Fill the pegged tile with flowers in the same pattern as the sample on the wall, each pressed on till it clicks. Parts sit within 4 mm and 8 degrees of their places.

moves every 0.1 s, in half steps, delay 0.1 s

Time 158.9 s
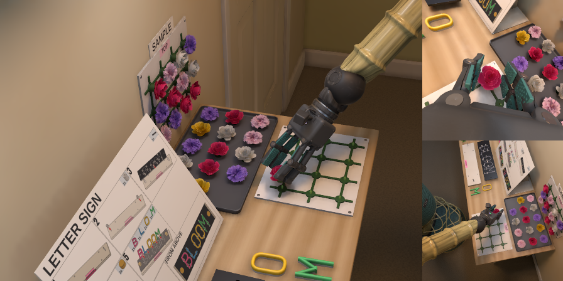C538 R524721507437572470457500590045e646597541

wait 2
R503510500499500499500
R507522499496500496500
R506526500
R500522500
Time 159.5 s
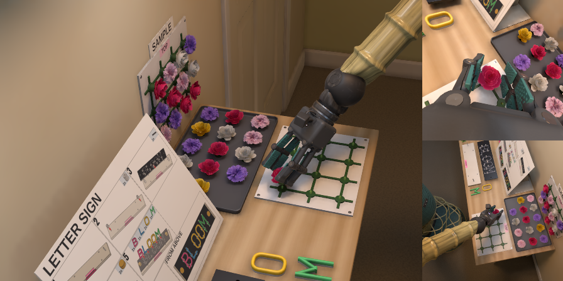C538 R525724507438572469457502590045e646598542

R500518500
R500516500
R500518500501500499500
R500520500
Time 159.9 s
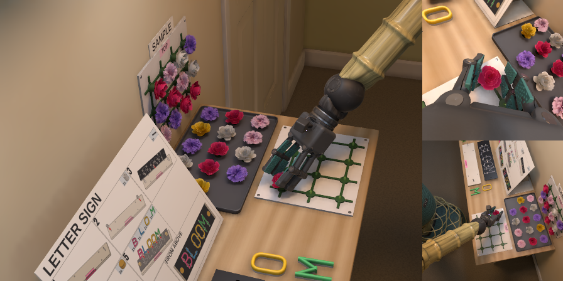C538 R525727507438572469457502590045e645602545

R500520500
hold
hold
R500510500
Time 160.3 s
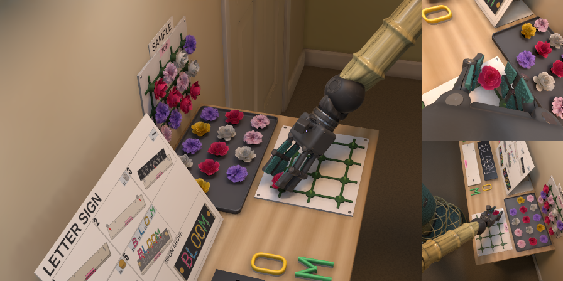C538 R525727506438572469457501590045e645602545

R500502500500500497521
R500500500
R499498499
hold
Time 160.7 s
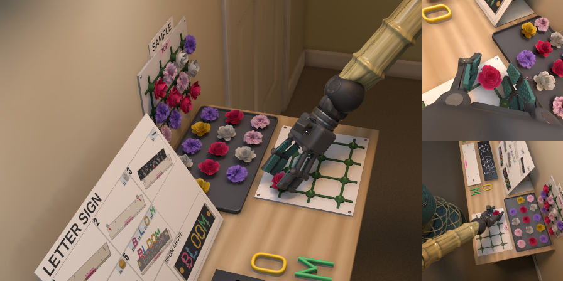C538 R525727507439573469457502590064e645601544

R500496500
R500480500
R501462501
R499446514
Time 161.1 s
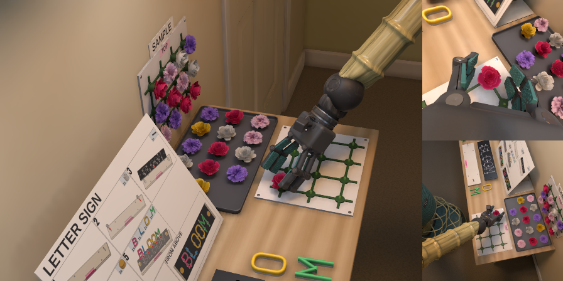C538 R525725507439573469457502590066e645599542

R496442535e526464469
R496460565e525486492
R494486590499500501500e516506512
R492498600500500503500e510516523
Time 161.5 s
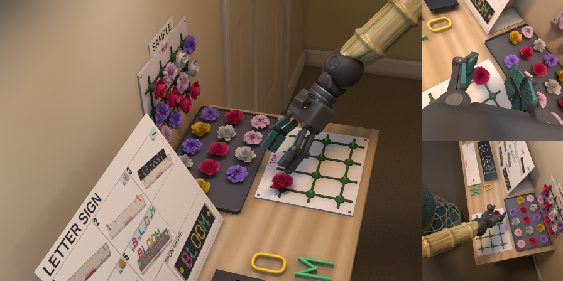C538 R524714514439573469457502590066e650592537

R492502600e507522526
R493502597501500501500e504524526
R493504597501500501500
R493502589
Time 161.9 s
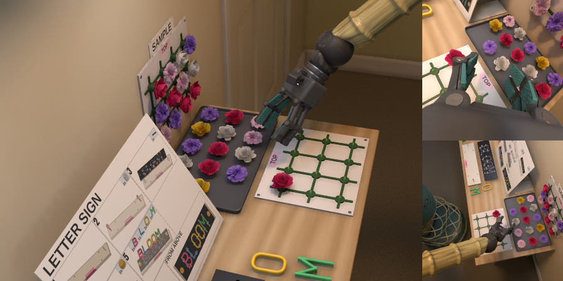C538 R523714536438572469456501590066e651597542

R495500576501500501500
R495500555
R495502539
R496502520501502501500
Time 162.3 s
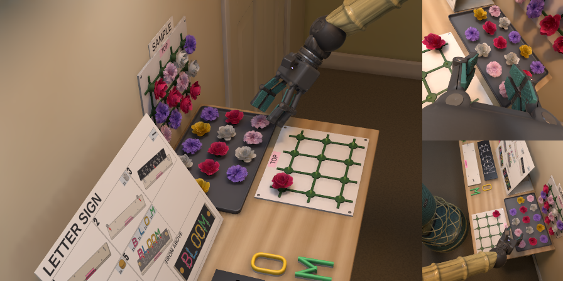C538 R522715553438572469456501590066e651601546

R496504504
hold
hold
hold
